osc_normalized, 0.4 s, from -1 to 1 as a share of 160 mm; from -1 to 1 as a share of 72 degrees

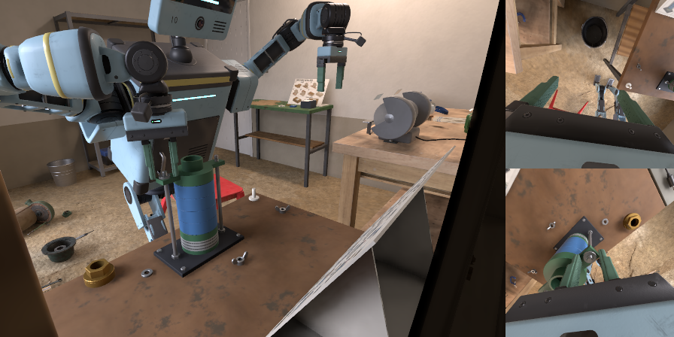R 426 -284 222, 1 0 -100, -49 -87 -1, 33. L 455 335 349, 0 0 -100, 0 -100 0, 110. Base. Camera 935 -555 422, -65 68 -34, 73 68 -2

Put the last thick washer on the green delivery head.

[-0.011, -0.065, 0.181, 0.013, 0.015, -0.037, 0.33, 0.000, 0.000, 0.000, 0.000, 0.000, 0.000, -1.00, 0.000, 0.000, 0.000]
